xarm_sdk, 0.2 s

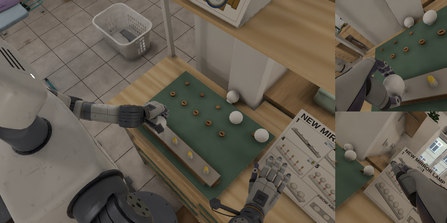R 443 -339 135, 46 10 -88, 86 19 47, 30, tips 55 104 75, 27 143 97, 4 153 102, -17 145 97, -40 123 85. L 371 93 115, 0 0 -100, -96 -26 0, 47, tips 15 -15 125, 24 -77 125, 6 -76 125, -10 -42 56, -22 -41 51. Base. Camera 135 -373 1022, 27 45 -85, 74 -67 -12
right.set_servo_cartesian([442.7, -338.7, 134.7, 152.1, 0.1, 102.3])
right.set_gripper_position(262)
right.move_thumb(55.3, 103.7, 74.7)
right.move_index(26.7, 143.3, 97.1)
right.move_middle(4.0, 153.2, 102.0)
right.move_ring(-17.4, 144.9, 97.3)
right.move_little(-39.7, 123.4, 84.7)
left.set_servo_cartesian([370.6, 92.5, 114.8, 179.9, 0.2, -74.8])
left.set_gripper_position(417)
left.move_thumb(15.2, -14.6, 124.5)
left.move_index(23.5, -77.2, 125.3)
left.move_middle(6.2, -76.3, 125.2)
left.move_ring(-10.4, -41.8, 56.2)
left.move_little(-21.8, -41.4, 51.2)
base.move(0.0, 0.0, 0.0)

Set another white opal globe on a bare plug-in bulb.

right.set_servo_cartesian([442.5, -338.8, 134.5, 152.1, 0.1, 102.3])
right.move_thumb(55.2, 103.9, 74.9)
right.move_index(26.8, 142.5, 97.9)
right.move_middle(3.9, 153.3, 101.9)
right.move_ring(-17.2, 144.7, 97.5)
left.set_servo_cartesian([370.6, 92.5, 96.8, 180.0, 0.1, -74.7])
left.set_gripper_position(285)
left.move_thumb(16.2, -30.4, 122.5)
left.move_index(22.6, -68.9, 124.3)
left.move_middle(6.1, -68.0, 123.3)
left.move_ring(-10.6, -42.1, 55.8)
left.move_little(-21.1, -40.5, 52.0)
base.move(0.0, 0.1, 0.0)
